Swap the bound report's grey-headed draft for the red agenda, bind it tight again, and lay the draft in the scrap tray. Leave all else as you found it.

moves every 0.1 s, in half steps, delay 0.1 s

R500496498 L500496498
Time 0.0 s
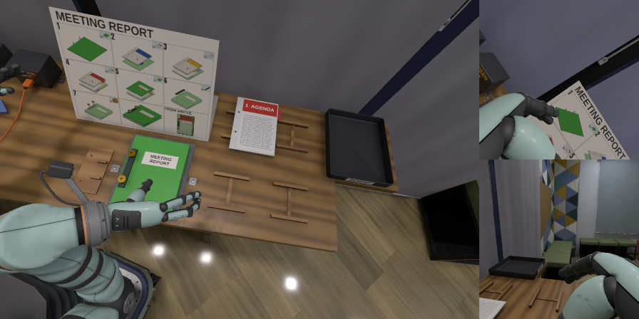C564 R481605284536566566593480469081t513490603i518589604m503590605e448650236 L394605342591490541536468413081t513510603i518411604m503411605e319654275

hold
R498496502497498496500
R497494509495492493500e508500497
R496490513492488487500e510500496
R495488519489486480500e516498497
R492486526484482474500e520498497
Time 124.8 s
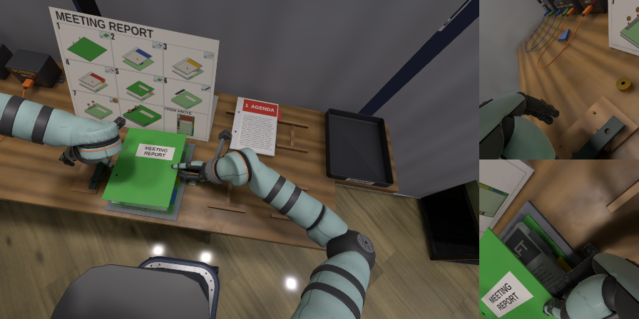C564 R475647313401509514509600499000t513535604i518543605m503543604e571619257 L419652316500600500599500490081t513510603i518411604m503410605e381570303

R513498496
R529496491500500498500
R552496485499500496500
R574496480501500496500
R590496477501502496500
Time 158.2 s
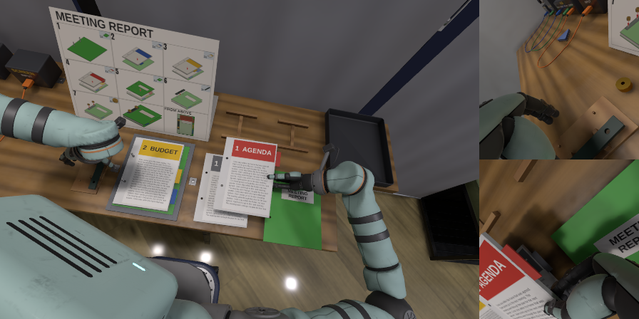C564 R539646307401504514504600500000t512535604i518546606m504548604e594633228 L419652316500600500599500490081t513510603i518411604m503410605e376580306

Re495500505 L498500498e506498501
R498498498e492494503 Le508494501
Re492488501 L498500498500500500500e508492501
R497500496e492484501 Le510492500
Re490480500 Le510488498
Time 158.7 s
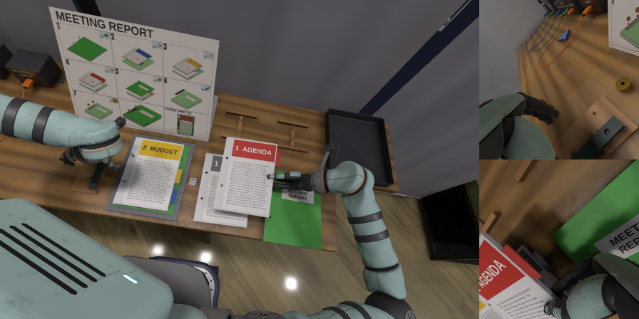C564 R539646307401503514503600500000t512535604i518546606m504548604e593631228 L419653316500600500599500490081t513510603i518411604m503410605e377579306

Re486478500 Le510486496
Re486476500 Le510486496
Re486476500 Le510488496
R500498498e486476502 L498498498e509488494
Re486476502 Le509486494
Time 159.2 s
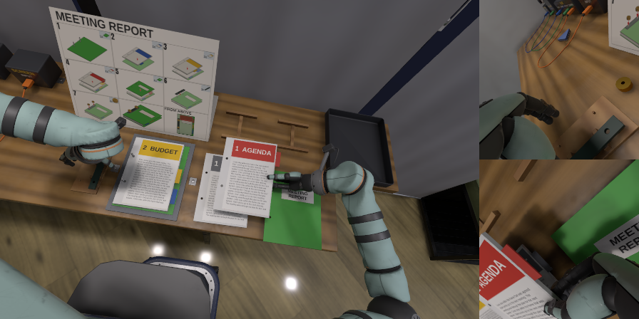C564 R539646307401503514503600500000t512535604i518546606m504548604e589623226 L419653316500600499599500490081t513510603i518411604m503410605e380573304

R498496498e486480502 Le509488494
Re488482504 L497498496e507492495
Re492484503 L497496496e505494495
Re494490503 L498496498e504494497
R498494498
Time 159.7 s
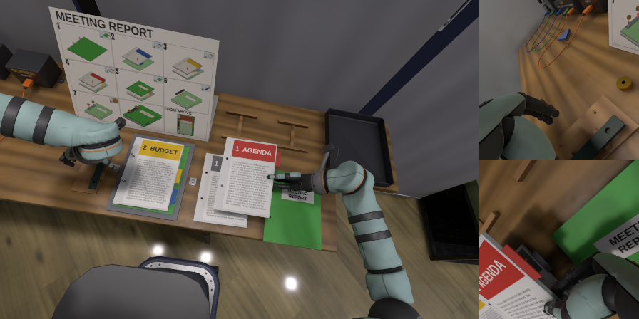C564 R539646307401503514503600500000t512535604i518546606m504548604e587619226 L419653316500600499599500490081t513510603i518411604m503410605e381571303

hold
hold
hold
hold
R491494497 L499490496501500496500
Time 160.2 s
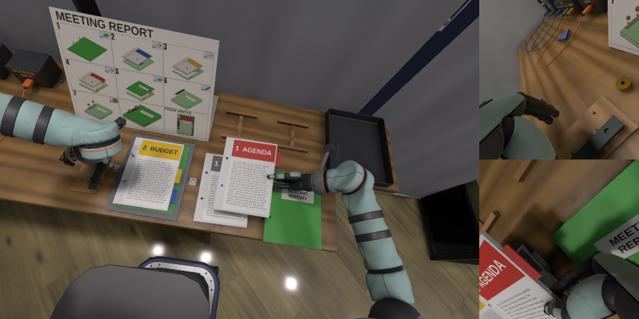C564 R539646308401504514504600500000t512535604i518546606m504548604e587618226 L419653316500600500599500490081t513510603i518411604m503410605e381571303

R484496499 L501484492500500490500
R471496499 L502476488497502482500
R461494498500500498500 L501470484496502474500
R453492498 L503464479497502468500
R449494498 L503460479497502466500
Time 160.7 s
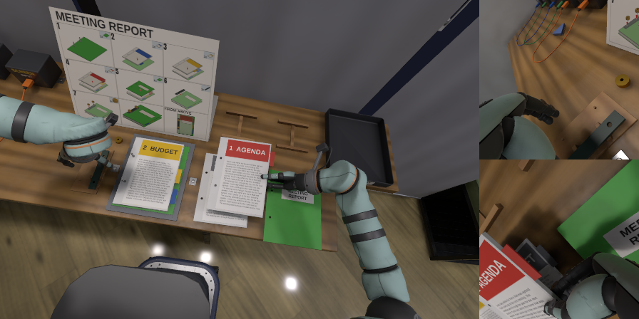C564 R534646308401504514504600500000t512535604i518546606m504548604e586619227 L420648314513599498599487489081t513510603i518411604m503410605e374569299

R451496498 L503460479497502466500
R451496498 L505462481497502466500
R451494498500500498500t507530482m500490495 L505462481495502466500
R451494498 L505464479495502468500
R451496500e480518515 L505466481495502468500
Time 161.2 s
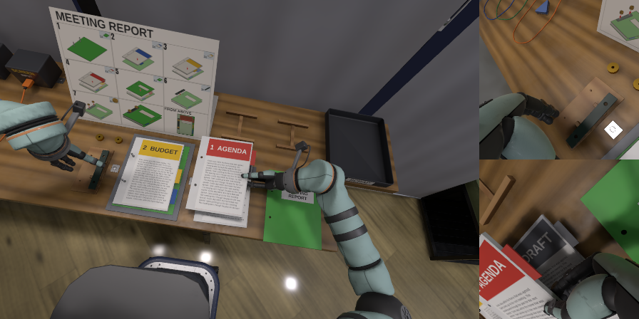C564 R520645307401506514506600499000t513535604i518546606m504548604e583623229 L423638308544590494589456488081t513510603i518411604m503410605e357567289

R453496500e478518516 L505468483495500470500
R455496497500500498500e483514517 L504476485498500478500
R459496497 L502486489498502486500
R471496499 L501492496
R482496499 L500494498
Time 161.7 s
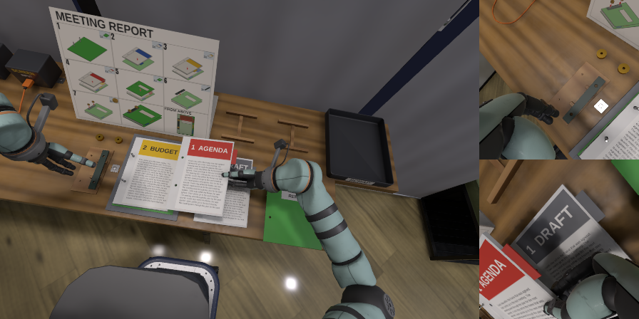C564 R506645307401507514507600499000t513535604i518546606m504548604e578627234 L425631304563577491576436489081t513510603i518411604m503410605e348566280

R492496499 L500496498
R498496498
hold
hold
hold
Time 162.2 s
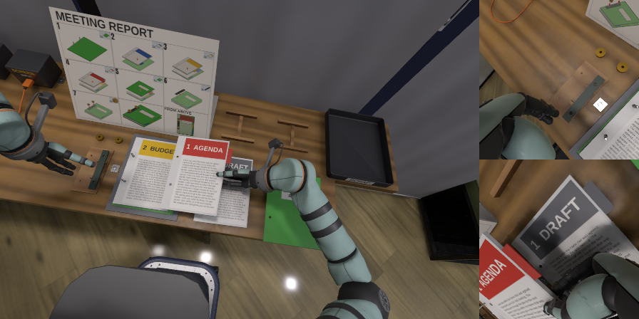C564 R505645308401507514507600499000t513535604i518546606m504548604e578628234 L425631304563577491576436489081t513510603i518411604m503410605e348566280

hold
R502496498
hold
hold
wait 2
R498496500
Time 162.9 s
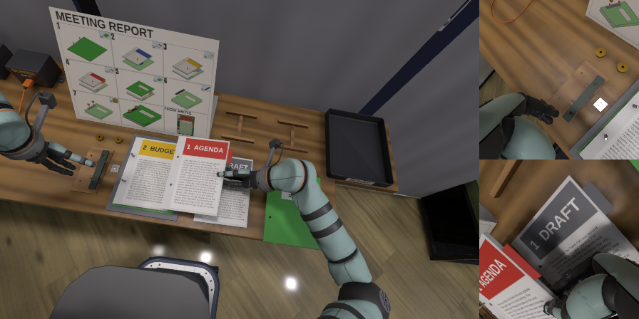C564 R505645308401507514507600499000t513535604i518546606m504548604e578628234 L425631304563577491576436489081t513510603i518411604m503410605e348566280

R488498502
R474498502498500500500
R452498506496500503500
R435500509494500503500
R425500510494500503500
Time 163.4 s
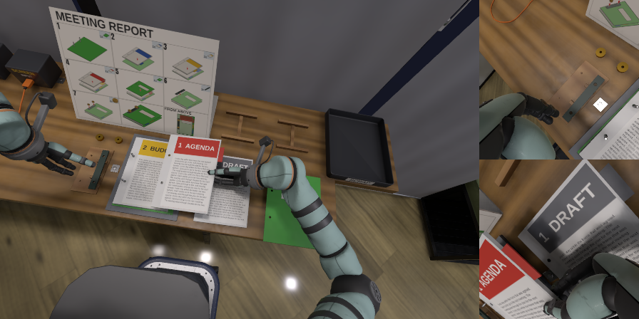C564 R495646310401506513506600496000t513535604i518546606m504548604e573630240 L425631304563577491576436489081t513510603i518411604m503410605e348566280

R419500511494500503500
R421502511494502503500e448524541
R427504510496502501500e449522537
R440504508498500498500
R456506505498500498500
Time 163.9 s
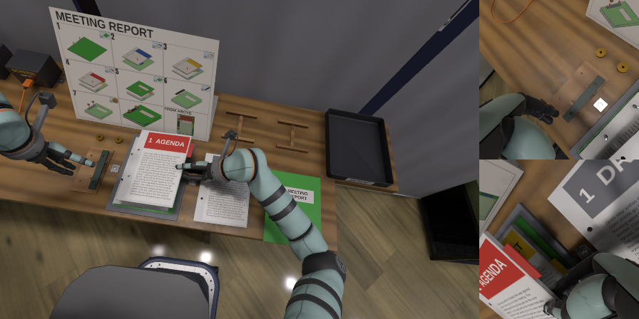C564 R475647313401506513505600492000t513535604i518546606m504548604e561635251 L424631304563577491576436489081t513510603i518411604m503410605e348566280

R474506500498500498500
R488502500500500498500
R496500499
hold
hold
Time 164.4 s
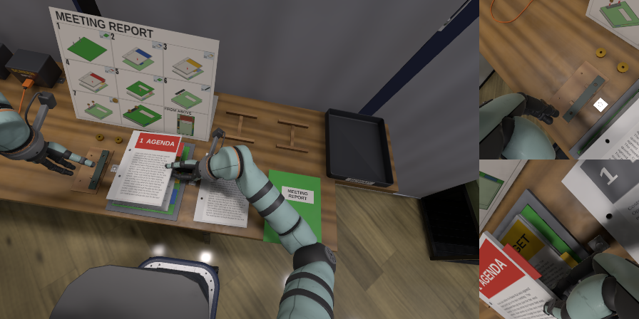C564 R471649314401508513506599491000t513535604i518546606m504548604e558635253 L424631304563577491576436489081t513510603i518411604m503410605e348566280

hold
hold
R500500498500500500500
R500502498
R502504498
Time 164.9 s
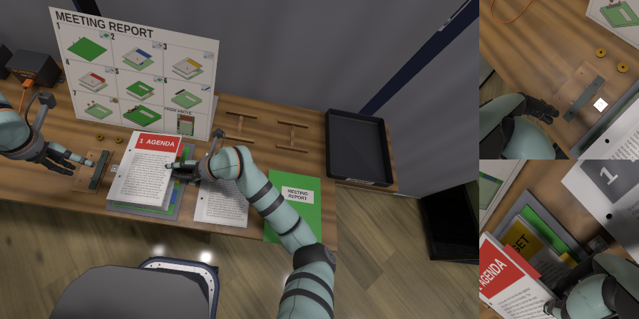C564 R470649314401508513507599491000t513535604i518546606m504548604e558635253 L424631304564577491576436489081t513510603i518411604m503410605e348566280

R501506496
R501506496
R502504498
Rt505530483m500491496
hold
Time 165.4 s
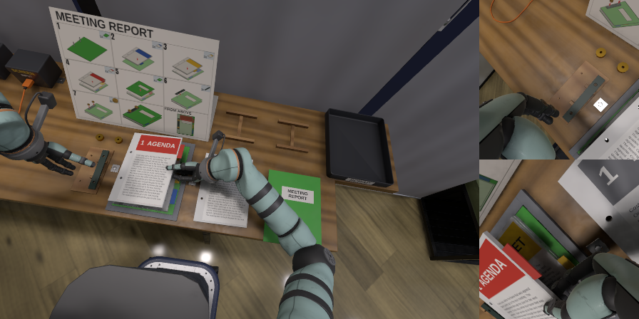C564 R471652313401508513507599491000t513535604i518546606m504548604e558636252 L424631304564577491576436489081t513510603i518411604m503410605e348566280

hold
hold
R500498498500498500500
hold
R500500498
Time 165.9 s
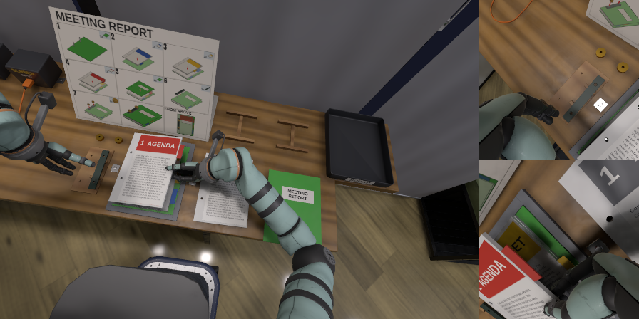C564 R471652313401508512507599490000t512535604i518545605m503548604e558636253 L424631304564577491576436489081t513510603i518411604m503410605e348566280

R500504498
R500506498
R500504498
R501504496
R501502496
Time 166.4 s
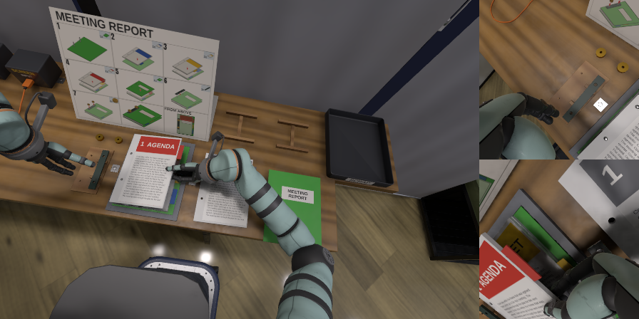C564 R470654313401508512507599491000t512535604i518545605m503548604e558637252 L424631304564577491576436489081t513510603i518411604m503410605e348566280

hold
hold
R500496498500500498500
R500496498499500496500
R500496498499500494500
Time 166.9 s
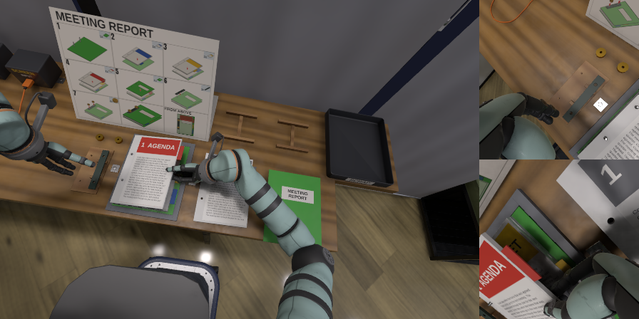C564 R470654313401509512508599490000t512535604i518545605m503548604e558636252 L424631304563577491576436489081t513510603i518411604m503410605e348566280

R500496498499500492500
R500496500499500492500
R500496498500500490500
R500496498498500490500
R500496498499500492500
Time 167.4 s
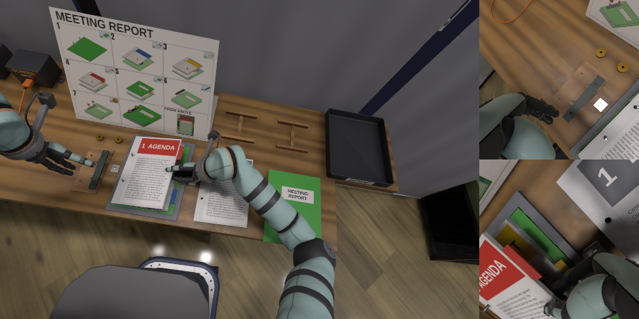C564 R470654313402518512517598489000t512535604i518545605m503547604e558634255 L424631304564577491576436489081t513510603i518411604m503410605e348566280

R500498498499500494500
R500496498499500494500
hold
hold
hold
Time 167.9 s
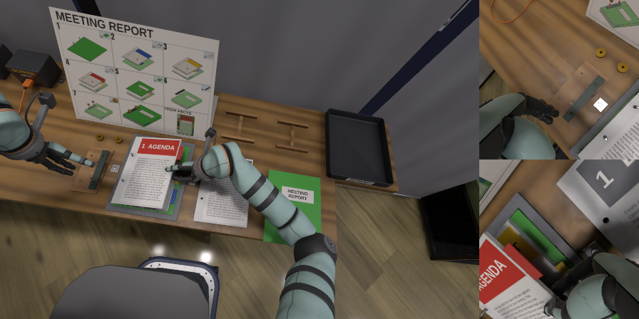C564 R470654313403523512521597488000t512535604i518545605m503547604e558632258 L424631304564577491576436489081t513510603i518411604m503410605e348566280

R500498498503500491500t504518492i499486494m501495498
R500500498503498483500t500502500i500499500m500499500
R498500500504498475500t500499500i500501500m500501500
R496500501507498468500t500498500i499501500m500501500
R496500501504498465500t500498499i499501499m500502499e482464541
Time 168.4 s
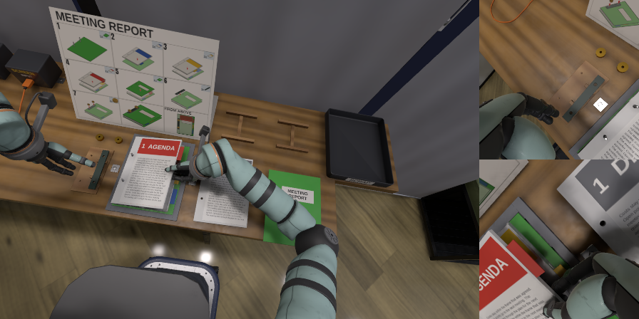C564 R470655314408536512536593491003t512533604i518548606m503549605e558628262 L425631304563577491576436489081t513510603i518411604m503410605e348566280

R498500500500500464500t500498499i500502499m500503499
R500500498497500466500t500491500i500508499m500509500
R504502497495500468500i500509499
R508500499498500474500i500507499
R512500496499500480500i500503500m500505502
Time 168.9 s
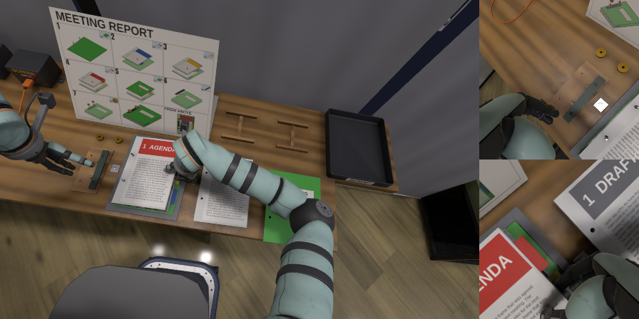C564 R471657314425565511564576491019t512524604i517557605m503555604e552615275 L424631304564577491576436489081t513510603i518411604m503410605e348566280

R513500496497500484500i500499501m500506502
R516498497498500488500
R517492495499500494500t501500500i500498500m501505501
R519484493
R525470494m500499500
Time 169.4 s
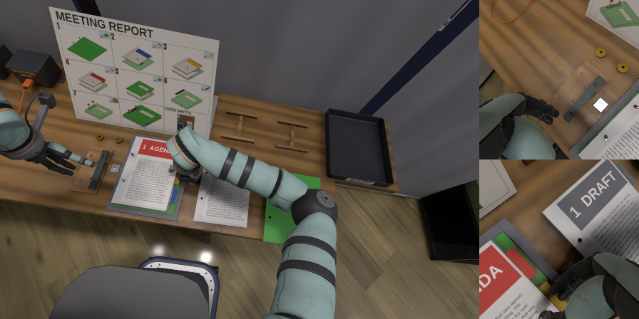C564 R475656313431572510571569489022t512524604i517556605m504561606e553611276 L424631305564577491576436489081t513510603i518411604m503410605e348566280

R536460494m500496499
R551460492m500494499
R569466487e554480473
R584476482e566486457
R594486479e572488444
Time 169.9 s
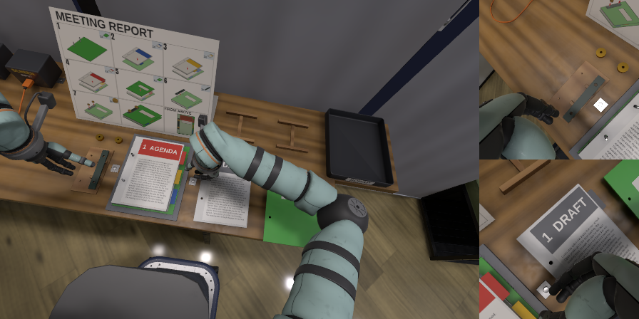C564 R489648311431572510571570490019t513524604i517555605m504556605e563606273 L424631304564577491576436489081t513510603i518411604m503410605e348566280

R599494476500498502500
R601500475501498504500
R601500475
R601500473498500502500
R601500473498500502500
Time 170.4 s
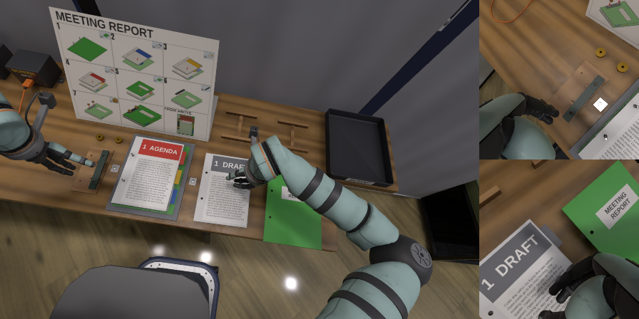C564 R517647305429570510569571490019t513524604i517555605m504555605e582601253 L425630304564577491576436489081t513510603i518411604m503410605e348566280

R601500475500500502500
R601500475501500504500
R601500473e525466431
R601500473500500502500e518464438
R601500475500500502500e513462445
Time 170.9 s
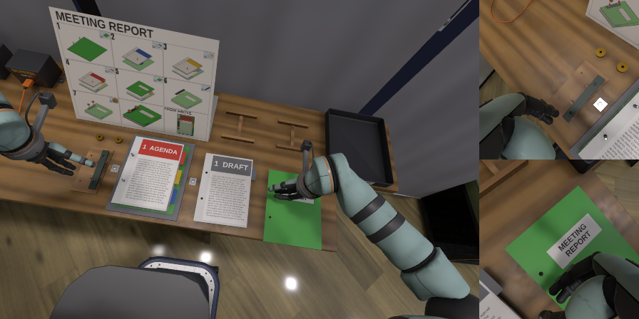C564 R545648298427568510567574490019t513524604i517556605m504555605e594591231 L425631304564577491576436489081t513510603i518411604m503410605e348566280

R601498475500500502500e508464452
R599498474500500502500e504464463
R599500474500500502500
R597500474500500502500
R578498479500500502500
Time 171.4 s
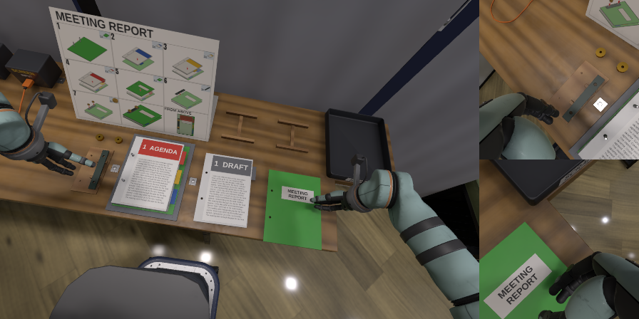C564 R576649291425565510564576491019t513524604i517556605m504555605e596578217 L425630304563577491576436489081t513510603i518411604m503410605e348566280

R554498485
R527498492
hold
hold
hold
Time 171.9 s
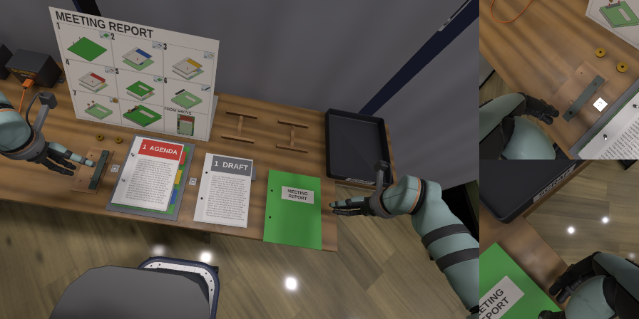C564 R584649289424565510564576491019t513524604i517556605m504555605e596577215 L425631304563577491576436489081t513510603i518411604m503410605e348566280

hold
hold
hold
R496496499
hold
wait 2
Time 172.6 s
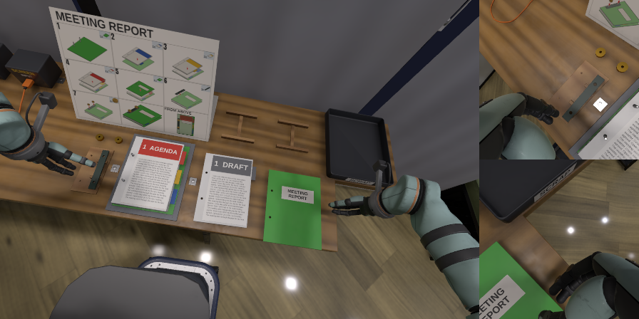C564 R584649289424565510564576491019t513524604i517556605m504555605e596577216 L425630304563577491576436489081t513510603i518411604m503410605e348566280

R498506498499500494500m500501500
R496516499498500488500t500499500
R491526497498500478500
R489534498497500472500
R490536500498500474500
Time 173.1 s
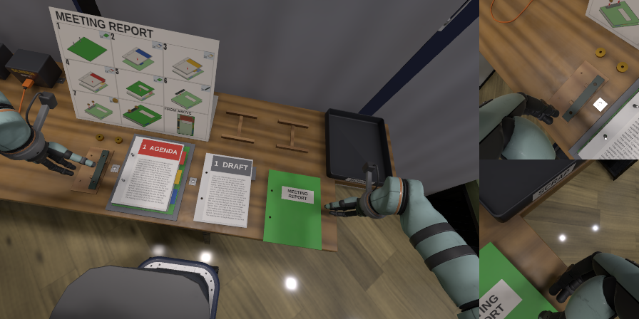C564 R583655289435575509575566489020t513523604i517556605m504556605e596580217 L425630304563577491576436489081t513510603i518411604m503410605e348566280

R490532500498500478500
R490528500497500484500
R490522500498500490500
R486512500
R486504498500500498500
